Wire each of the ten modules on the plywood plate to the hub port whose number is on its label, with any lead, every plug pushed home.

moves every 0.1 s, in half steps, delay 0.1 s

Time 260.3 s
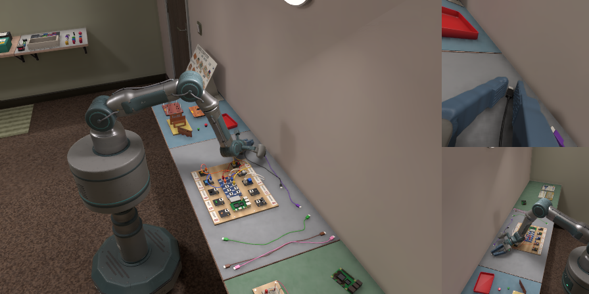C536 R532762624547539579588481457015e460652571

hold
hold
hold
R500504500498500499497
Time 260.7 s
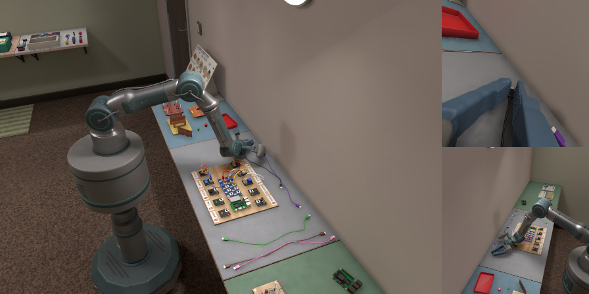C536 R532763624547540579588481457010e460652571

R500502500
hold
R500498500
R500494500
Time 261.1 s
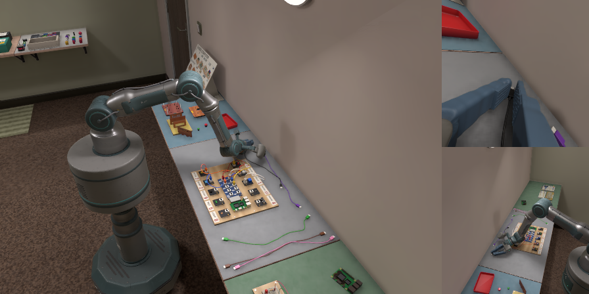C536 R532763624547540579588481457009e460652571

R499482497
R492468491
R491464489
hold
